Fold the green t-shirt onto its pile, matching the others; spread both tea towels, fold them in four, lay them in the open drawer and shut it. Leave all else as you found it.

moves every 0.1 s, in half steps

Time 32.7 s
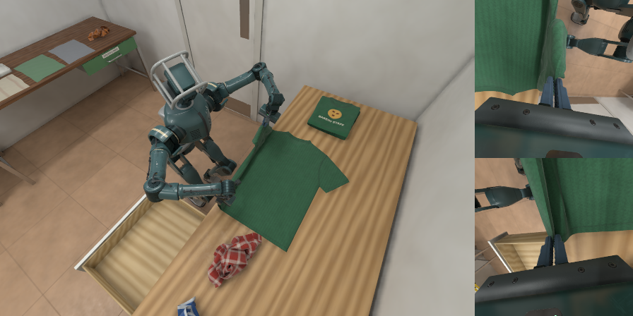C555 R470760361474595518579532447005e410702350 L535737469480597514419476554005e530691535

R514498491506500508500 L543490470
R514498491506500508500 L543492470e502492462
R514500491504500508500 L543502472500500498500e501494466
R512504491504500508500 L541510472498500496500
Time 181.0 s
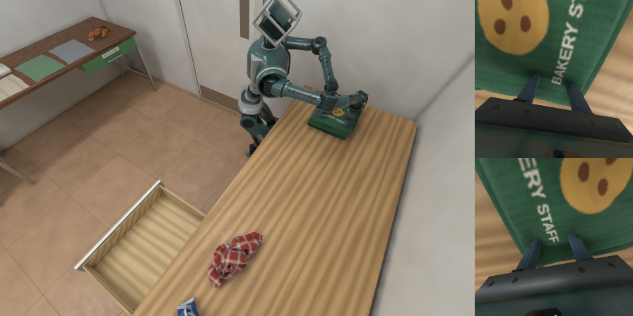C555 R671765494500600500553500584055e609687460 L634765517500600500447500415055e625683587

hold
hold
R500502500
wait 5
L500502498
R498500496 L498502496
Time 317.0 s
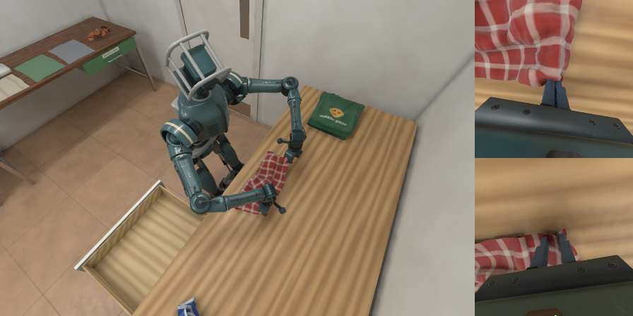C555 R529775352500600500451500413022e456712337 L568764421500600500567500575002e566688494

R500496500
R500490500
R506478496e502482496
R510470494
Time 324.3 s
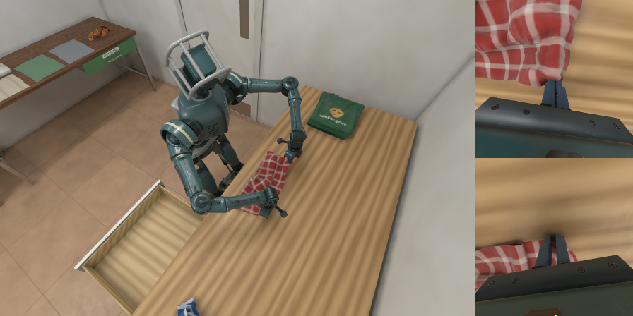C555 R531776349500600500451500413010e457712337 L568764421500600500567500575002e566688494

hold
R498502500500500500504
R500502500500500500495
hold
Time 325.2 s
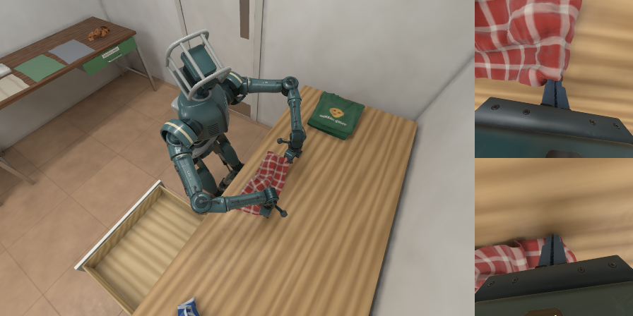C555 R531776349501600500451500413003e457711337 L568764421500600500567500575002e566688494

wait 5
R496482500
R492464498500500502500
R492454498
R492456500
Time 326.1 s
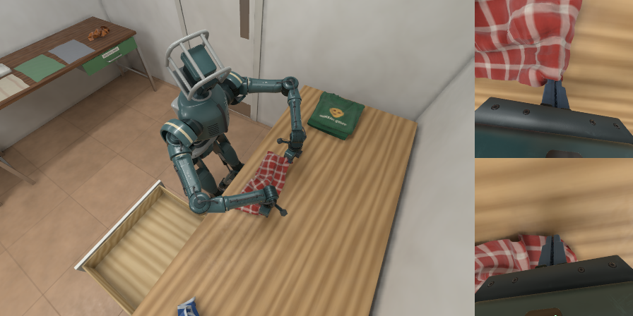C555 R530770348500600500450500413003e456709336 L568764421500600500567500575002e566688494

R492454500
R492458498
R496474498500502500500
R498490500
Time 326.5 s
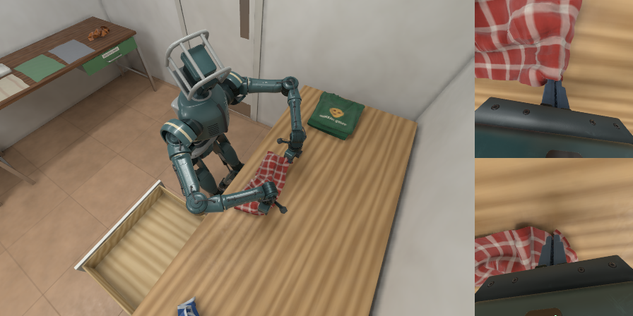C555 R528762348500600500450500413003e454706335 L568764421500600500567500575002e566688494

hold
hold
hold
R494484496500502500500 L510484506500494500500
R488468491500504500500 L520466509500488500500e500480510
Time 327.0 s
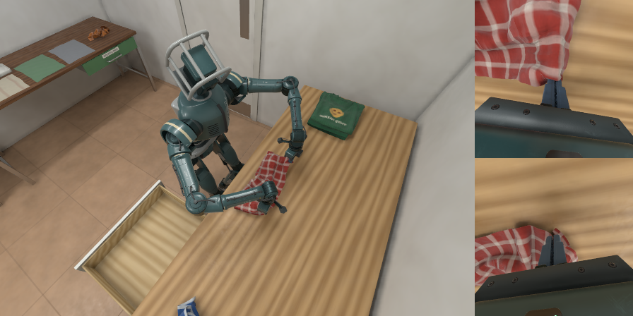C555 R527760348500600500449500414003e454706334 L570762422500600500565500576002e566687495

R483458489500506500500 L527456513500486500500e501476514
R483458489500506500500 L527458513500488500500e499474516
R484460491500506500500e486480491 L527460513500488500500e499480514
R483460489 L525458511500488500500
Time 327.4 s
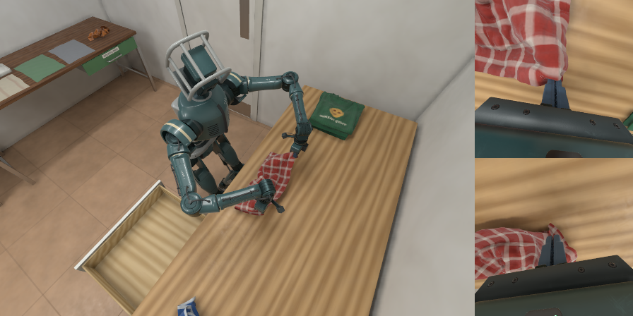C555 R524751346500600500445500416003e451702332 L575753425500600500557500582002e566683498

R489454488500504500500 L518452509500492500500
R494456490 L512454509
R497452488 L510452508
R497452488 L508454508
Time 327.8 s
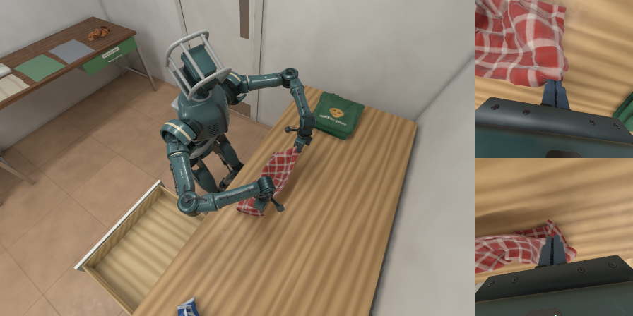C555 R523742343500600500444500417003e449698331 L578743426500600500555500583002e566679500

R495452488 L508452506
R496454490 L506452506
R496454490 L506452508e496476504
R498456492 L508456508e496478504
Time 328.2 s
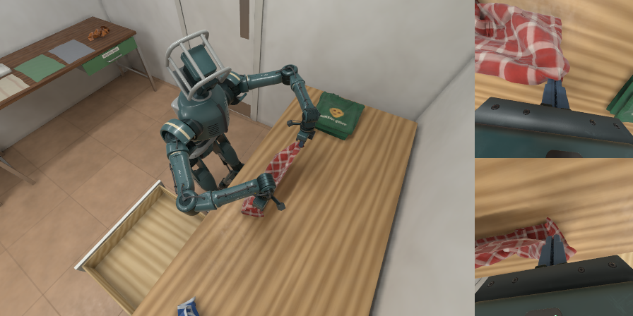C555 R522732341500600500444500417003e449694331 L580733428500600500555500583002e565675502

R498470494 L506470506e496482504
Le498492502
hold
hold
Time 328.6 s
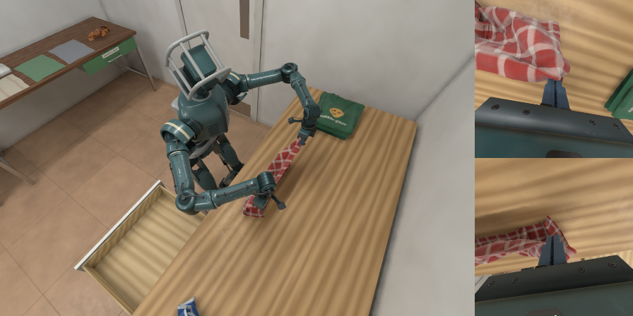C555 R522729341500600500444500417003e449692331 L580730428500600500555500583002e565673502

hold
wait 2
R506476496496500494500 L506476496496500494500
R512452489491500488500 L512452493493500488500
R513436487489500484500 L516438493491500484500
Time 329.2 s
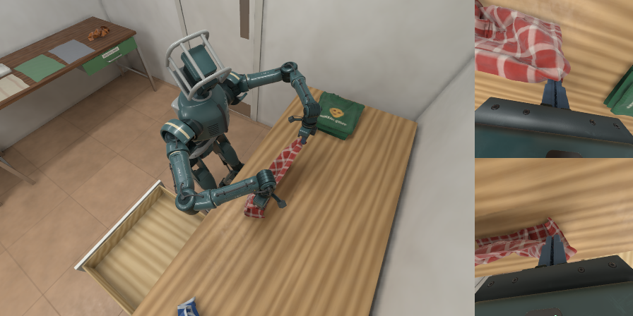C555 R523725340504600497444500417003e449690331 L581726427504600497555500583002e564671503

R514440489489500484500 L516440493489500484500
R516440489489500484500e498472500 L518440491489500484500
R515440487489500484500e496468500 L518440491489500484500
R513440487489500484500 L516440493491500484500
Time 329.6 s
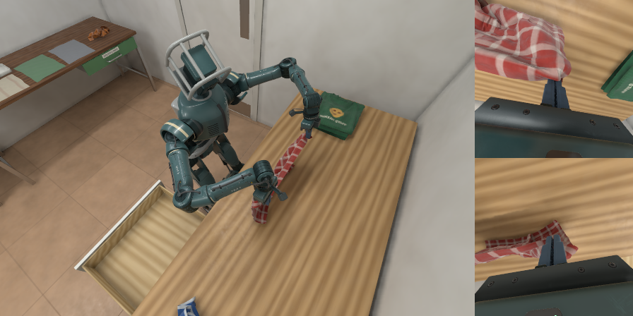C555 R526714338514599491445500417003e449685331 L585715426514599491555500583002e563666505

R513440487489500484500 L516440493491500484500
R517436487489500484500 L520436491489500482500
R519434487487500483500 L522434491487500481500e488472511
R519434487485500481500 L522434491487500481500
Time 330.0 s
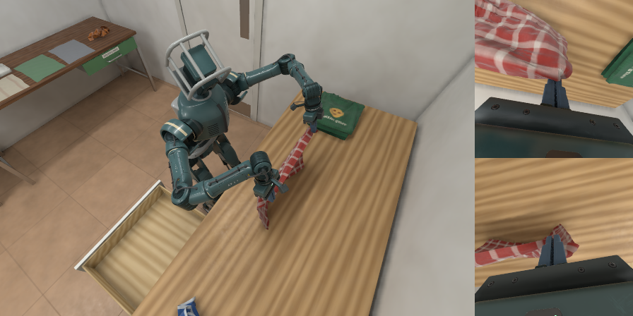C555 R530699335526595483445500417003e449680331 L589700424527595482556500583002e561662507

R519432485485500479500 L520432491487500481500
R519432485485500479500 L522430489485500481500
R517438485487500483500 L522436491487500481500
R512458491491500488500 L514460495491500486500
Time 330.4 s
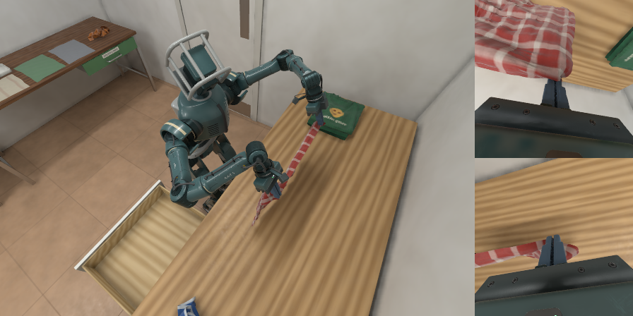C555 R534685332540588473445500417003e449676332 L593686422540588473556500583002e559658508

hold
R500500498
L500502500
hold
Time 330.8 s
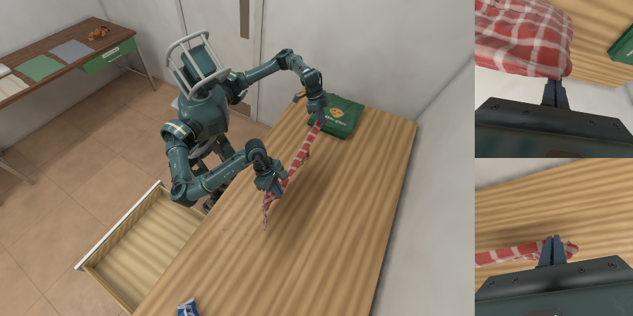C555 R534683332542586472445500417003e449675332 L594684422542586472556500583002e559657509

hold
hold
hold
hold
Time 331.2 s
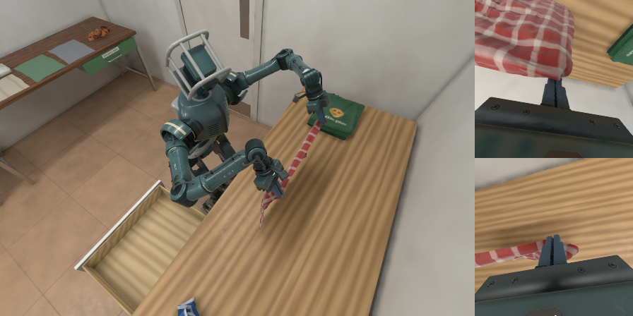C555 R534683332542587472445500417003e449675332 L594685422542586472556500583002e559657509

hold
hold
hold
hold
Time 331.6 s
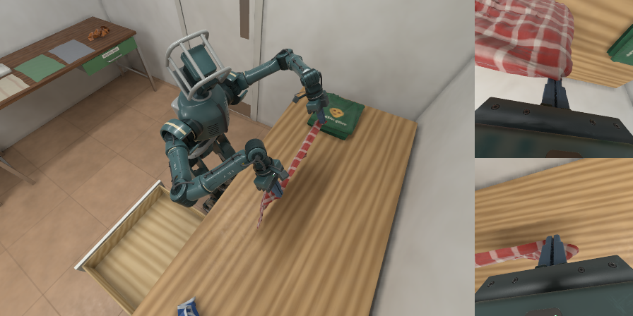C555 R534683332542587472445500417003e449675332 L594685422542586472556500583002e559657509

hold
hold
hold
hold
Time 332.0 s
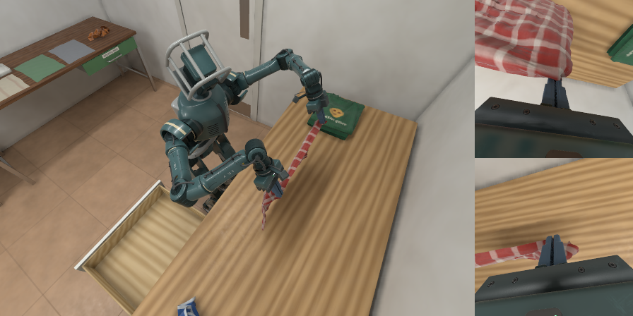C555 R534683332542587472445500417003e449675332 L594685421542586472556500583002e559657509

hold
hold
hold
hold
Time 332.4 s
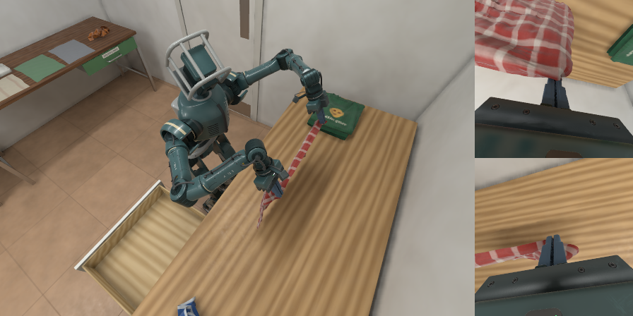C555 R534683332542587472445500417003e449675332 L594685421542586472556500583002e559657509

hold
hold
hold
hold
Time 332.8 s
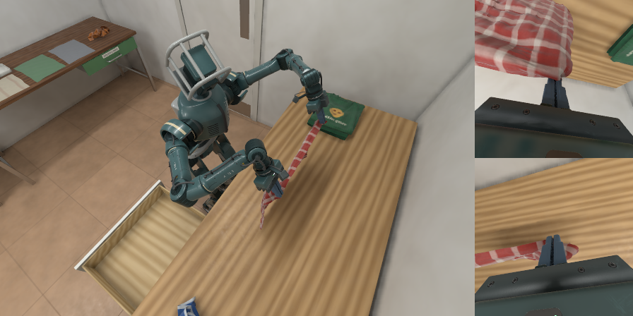C555 R534683332542587472445500417003e449675332 L594685422542586472556500583002e559657509

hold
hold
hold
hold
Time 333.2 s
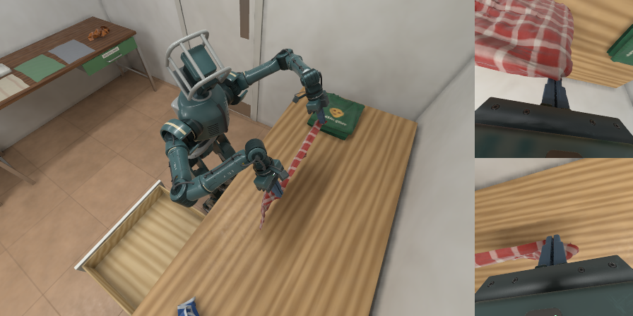C555 R534683332542587472445500417003e449675332 L594685422542586472556500583002e559657509

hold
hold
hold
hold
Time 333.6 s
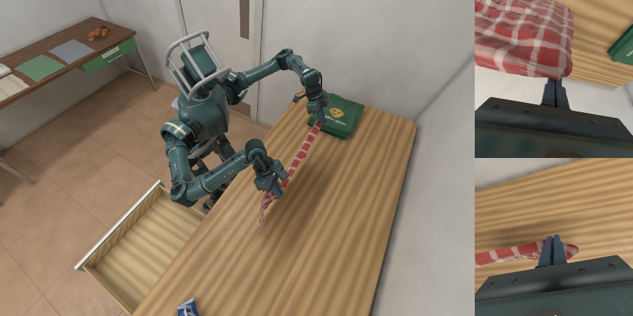C555 R534683332542587472445500417003e449675332 L594685422542586472556500583002e559657509

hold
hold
R498514500 L500514500
R498528500500502500500 L500528500
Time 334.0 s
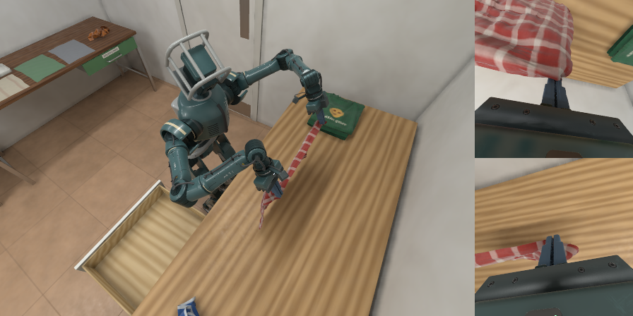C555 R534685332542586472445500417003e449676332 L594686421542586472556500583002e559658509

R496538500 L498538500502498502500
R496538502 L498536502e502508506
R490536506500500502500e484510495 L492536506e502506510
R484534509 L486532511
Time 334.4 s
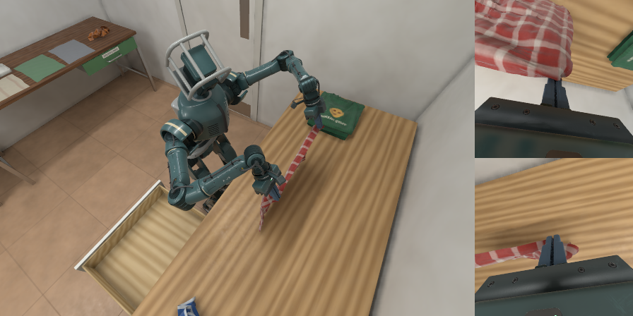C555 R533693333541587472444500417003e446679331 L592694422541587473555500583002e560660510

R480530511502500502500 L481534513502500502500
R478534511 L481534513
R475538513502502504500 L477536515502500504500
R471540517502502504500 L473538517504500504500
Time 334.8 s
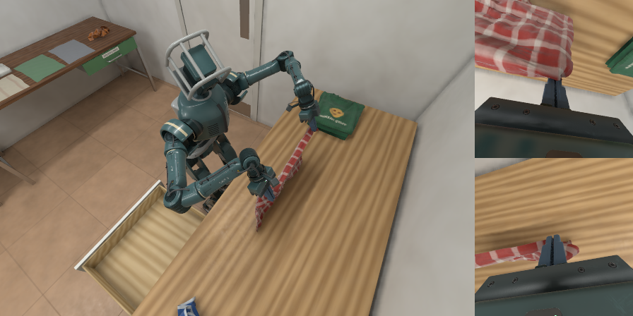C555 R528700336540588473444500417003e442682329 L588701425540588474555500583002e561662513

R469542519504500506500 L471542519504500504500
R469542517 L469544519504500504500
R467544519502500506500 L467544519502500504500
R465544522502500506500 L467546521504500506500
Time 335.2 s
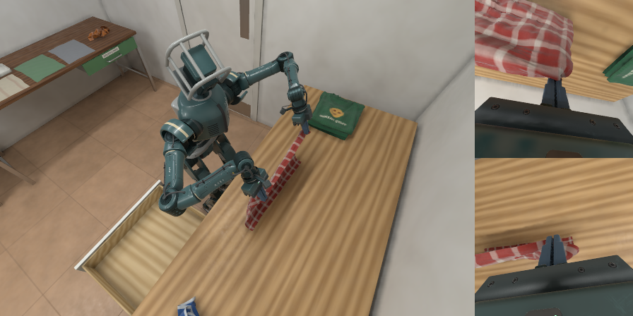C555 R521709340537590475444500417003e436686328 L581710429537589475555500583002e561666517

R463546522 L465546524e499510518
R463546520504500504500 L465546524504500504500e499510518
R461546522 L465544524502500504500e499512516
R463544522502500506500 L465546522504500506500e501514514
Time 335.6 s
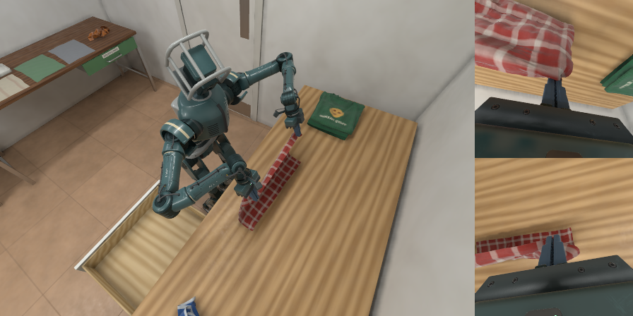C555 R514718344535591477444500417003e430690327 L573719433534591477555500583002e561668521

R465544522502500506500 L465544522e501512512
R465544522 L465546522504500504500
R463544522502500504500 L465544524504500504500
R463544520504500506500 L465544524504500504500
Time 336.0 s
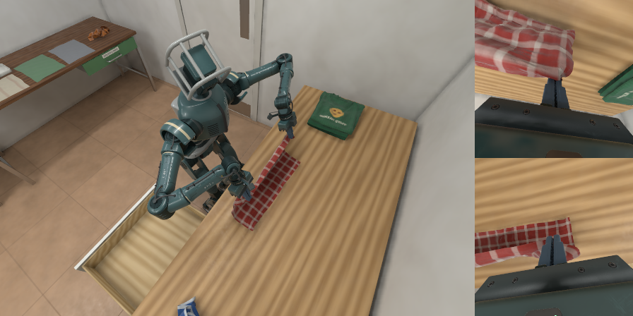C555 R506728349532592479444500417003e424692327 L566729438532593479556500583002e561671523

R465542520 L465544522504500504500
R465542522502500504500 L465544522502500504500
R465542520502500504500 L467542521502500504500
R469540517 L471540519
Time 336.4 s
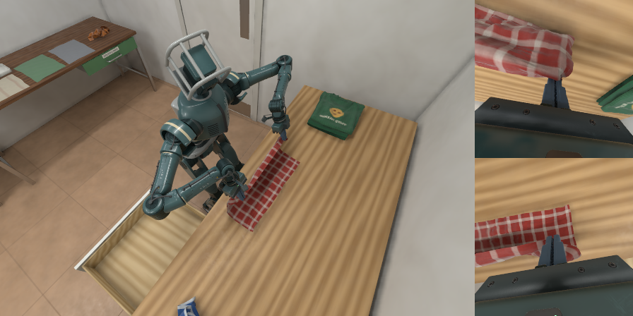C555 R499736353530594481444500417003e418695328 L559737442529594480556500583002e561675525

R471542515502500504500 L473542517502500502500
R473538515 L475538517502498502500
R482524511 L483526513
L492510504502500500500
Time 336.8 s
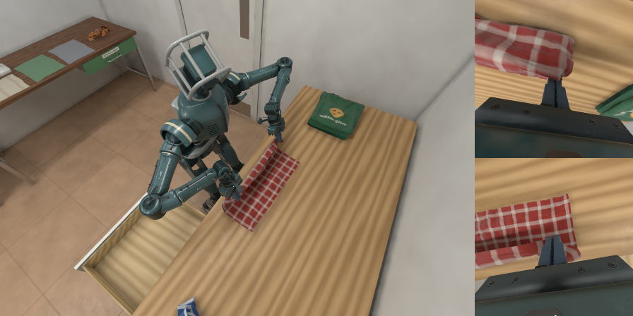C555 R495743355528594481444500417003e414697329 L554744445528594481555500583002e562678525

hold
L502500500
hold
hold
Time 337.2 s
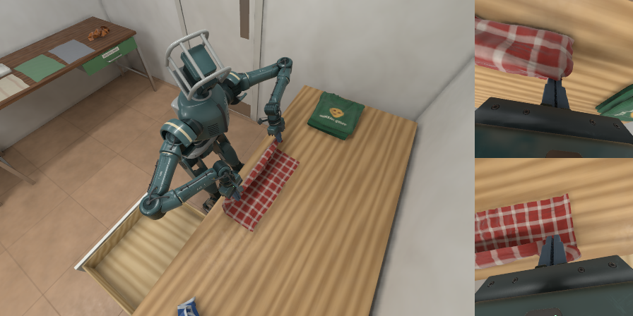C555 R495743356528594481444500417003e414697329 L554744445528594482555500583002e562678525

hold
hold
R510508490502502504500 L514508489502500506500
R521518479504502510500 L525516479506502510500
R527522473507502512500e528502497 L531520473506502510500e507498472
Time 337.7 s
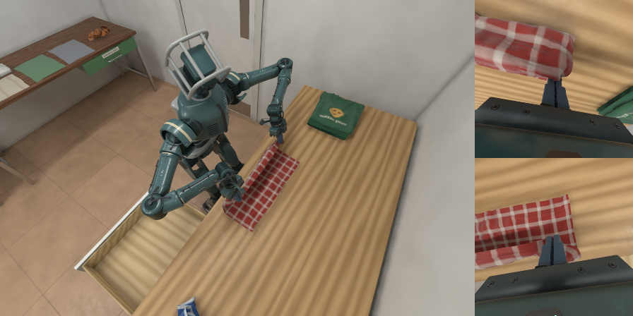C555 R497744354525595483444500417003e416697328 L557746443525595483556500583002e563679523

R523520475506502510500 L529518473506502508500
R521518477504502508500 L527516475506502508500
R523520477504500508500 L527518475506502508500
R521522479504500508500 L527522475504500508500
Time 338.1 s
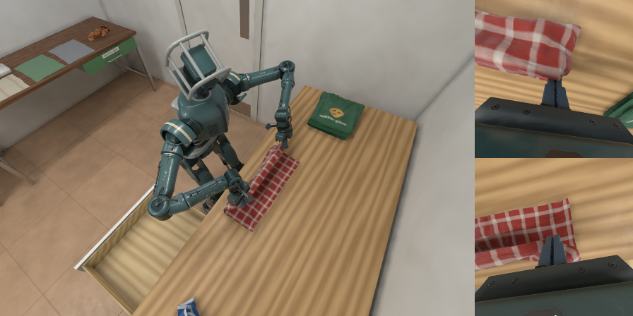C555 R502748349519597487443500418003e422698328 L562749437519597487557500582002e564679517

R519524481504502506500 L523524477504500506500
R517526481504502506500 L523524479504502506500
R517526481504502506500 L521526481504502506500
R517524481504500506500 L521526481504502506500
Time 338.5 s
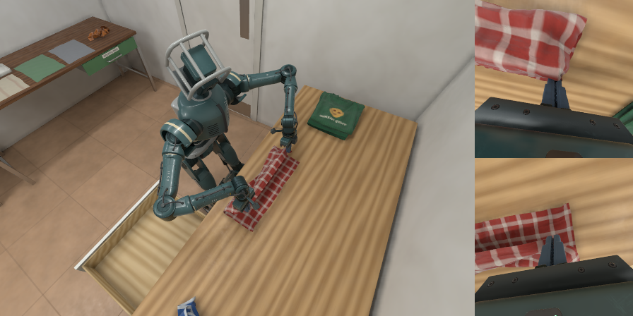C555 R506754345514598490442500418003e426700328 L567755433514599490557500582002e566682511

R517526483504500506500 L521526481504500506500
R515528485504500508500 L519526483504500506500
R513528487504502508500 L515528487504500506500
R511530487504502506500 L513530487504502506500
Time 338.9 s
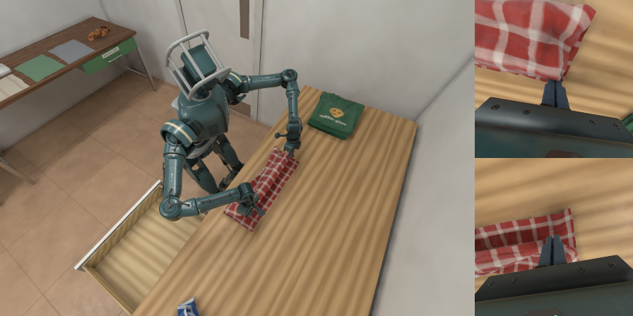C555 R509759342509599493442500419003e431703329 L571760430509599493558500582002e566685506

R511530487504500506500 L513530487504502506500
R511532487504500506500 L513530487506500506500e501512472
R512530489504500506500 L514530489506500506500e501512470
R510532492504502506500 L512530489504500506500e499512478
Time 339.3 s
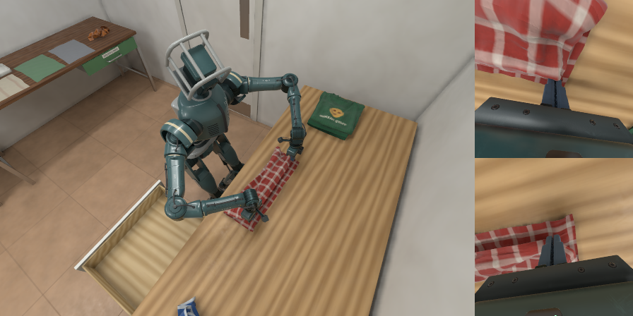C555 R511766340505600497442500419003e435705330 L574767427504600497558500581002e567688500

R508532494502502506500 L510532492504500506500
R506534494502500506500 L508534494504500506500
R506530494504500506500 L508530494504500504500
R502520498 L504520498502500502500
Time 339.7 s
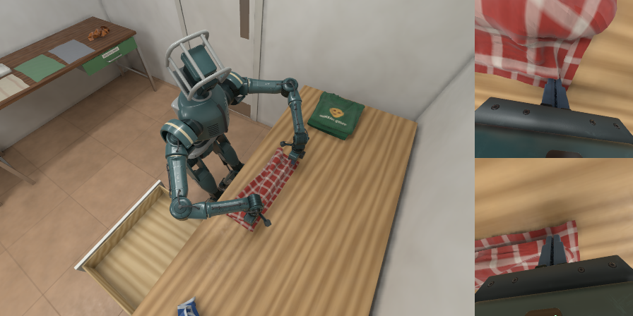C555 R513772338501600499441500419003e439708331 L575773425500600500558500581002e566692495

L502508500
hold
R500500498
hold
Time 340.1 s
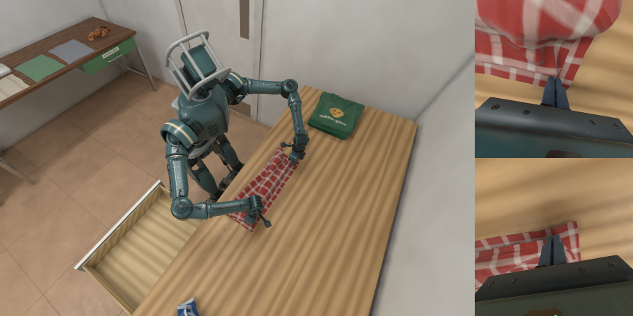C555 R513773338500600500441500419003e439708331 L576775425500600500558500581002e566692495

hold
hold
R502502498e506494500 L506502498
R506502496 L514504493
R508502494 L518504489500502500500
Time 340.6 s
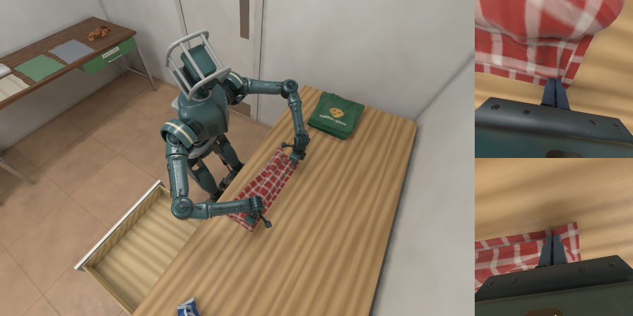C555 R514774338500600500441500419003e440708331 L577775425500600500558500581002e566693494

R508504494 L516504489
R504508496 L510506494
R502510498 L504510498
hold
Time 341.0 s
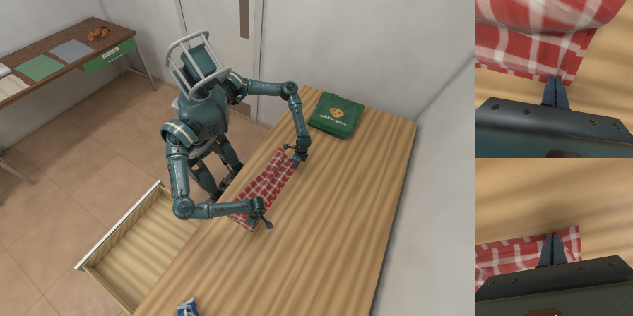C555 R515775337500600500441500419003e441708331 L579776423500600500559500581002e566694492

R500502498
hold
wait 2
R494502492500498502519 L504500508500500500520
R487500487500498502533 L507500514500498500534
